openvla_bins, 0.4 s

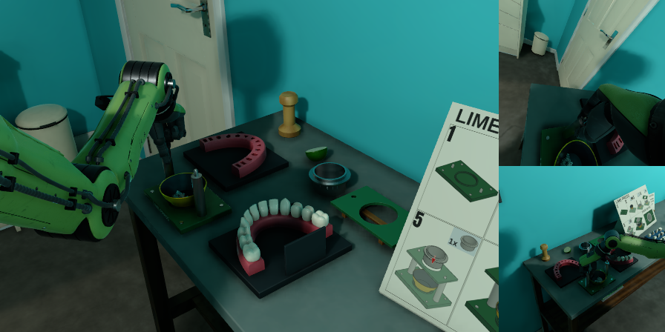R -165 -26 1051, 6 85 52, 7 -52 85, 6, tips 12 32 125, 18 60 126, 6 44 69, -10 41 62. Base. Camera 589, -7 -86 -51

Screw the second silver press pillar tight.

128 128 128 128 128 128 30 125 111 132 125 144 133 128 128 128 128 128 128 128 128 128
